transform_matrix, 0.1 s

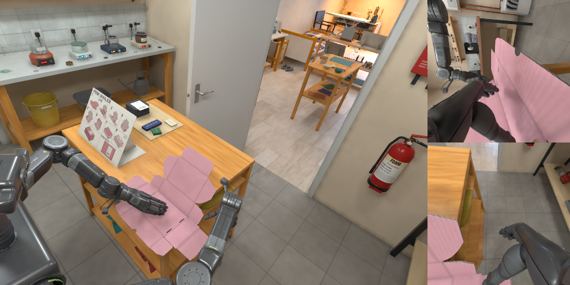R 650 -217 908, -26 50 -82, 80 -36 -48, 96, tips 15 -12 123, 21 106 124, 4 106 125, -13 107 122, -28 104 102. L 508 34 883, 77 -2 -64, -1 100 -4, 96, tips 16 12 123, 22 -105 124, 4 -106 125, -13 -107 122, -28 -104 102. Base. Camera 98 -566 1807, 63 49 -60, 67 -73 11
right matrix: 0.532 0.805 -0.263 0.650 0.787 -0.356 0.504 -0.217 0.312 -0.475 -0.823 0.908; gripper: 0.096; thumb: 0.015 -0.012 0.123; index: 0.021 0.106 0.124; middle: 0.004 0.106 0.125; ring: -0.013 0.107 0.122; little: -0.028 0.104 0.102
left matrix: -0.643 -0.007 0.765 0.508 -0.035 0.999 -0.020 0.034 -0.765 -0.039 -0.643 0.883; gripper: 0.096; thumb: 0.016 0.012 0.123; index: 0.022 -0.105 0.124; middle: 0.004 -0.106 0.125; ring: -0.013 -0.107 0.122; little: -0.028 -0.104 0.102
base: 0.000 0.000 0.000

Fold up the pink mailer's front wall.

right matrix: 0.366 0.877 -0.312 0.629 0.875 -0.210 0.436 -0.214 0.317 -0.432 -0.844 0.931
left matrix: -0.679 -0.009 0.734 0.510 -0.035 0.999 -0.020 0.035 -0.733 -0.039 -0.679 0.883; index: 0.021 -0.105 0.124
